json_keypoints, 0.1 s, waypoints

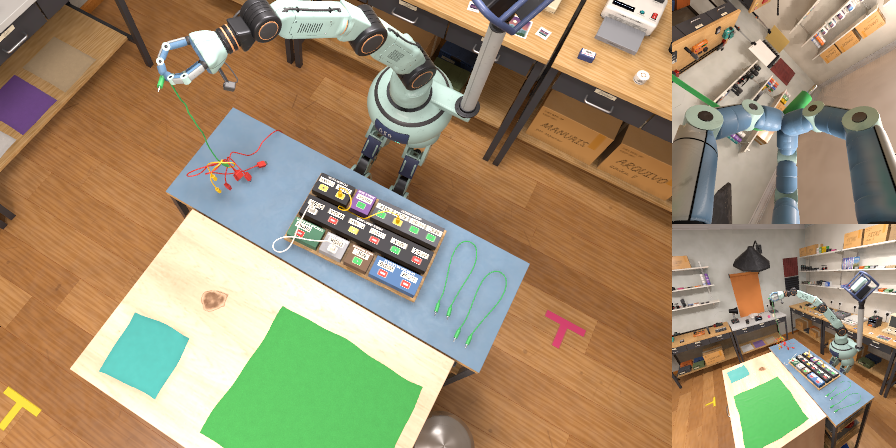R 657 -341 691, 88 -45 -15, 24 16 96, 0, tips 0 -8 134, 5 3 131, -7 7 135. Base. Camera 1095 351 1626, -34 -18 -92, -52 85 2
{"arm": {"points": [551.0, -286.5, 709.3, 654.1, -342.5, 681.7, 658.9, -339.3, 700.9], "thumb": [0.0, -8.1, 134.0], "index": [4.6, 3.2, 130.6], "middle": [-6.6, 7.2, 135.0]}, "base": [0.0, 0.0, 0.000]}

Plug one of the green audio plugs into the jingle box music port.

{"arm": {"points": [561.4, -291.8, 590.9, 645.7, -341.5, 517.9, 668.0, -340.9, 557.1], "thumb": [0.0, 15.3, 111.5], "index": [-19.4, -11.8, 102.6], "middle": [21.4, -12.8, 98.0]}, "base": [0.1, -0.3, 0.000]}
